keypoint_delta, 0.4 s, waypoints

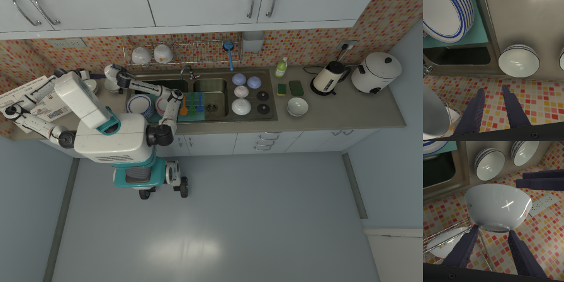R -601 995 927, -43 45 78, -78 -63 -7, 60. L -772 1090 939, 34 74 58, -93 34 11, 36. Base. Camera 1350, -2 92 39, 100 2 0

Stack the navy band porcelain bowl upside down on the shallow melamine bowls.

R517455507573486509559558513 L547544522457500504456544476
